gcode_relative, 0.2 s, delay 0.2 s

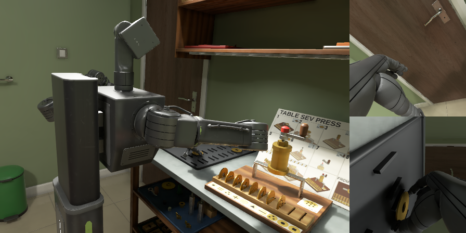R 479 68 858, 70 -6 -71, 9 100 1, 33, tips 13 8 105, 13 70 105, 6 37 57, -8 35 50, -18 34 45. L 293 609 1053, 31 14 -94, -85 -40 -34, 81, tips 13 10 103, 18 -89 104, 3 -90 105, -11 -90 102, -24 -88 86. Base. Camera -286 -712 1304, 60 76 -24, 80 -60 6

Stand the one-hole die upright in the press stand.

T1 G91 G1 X-0.5 Y-0.6 Z9.5 A0.0 B0.0 C0.0 S17.4
T1 M100 (thumb) 1.0 0.8 -0.2
T1 M100 (ring) 0.0 0.9 -1.5
